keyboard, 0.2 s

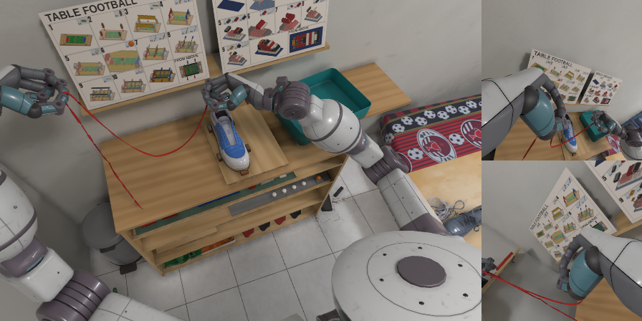R -102 620 598, -89 14 -44, -44 0 90, 0, tips 24 50 133, 29 64 135, 9 56 78. L -364 463 460, 80 53 29, 33 2 -95, 0, tips 25 -49 133, 29 -64 135, 9 -56 78. Base. Camera 1826, 0 84 54, 100 0 0

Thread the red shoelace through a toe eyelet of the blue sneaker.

L> a7 f18 s1 j2
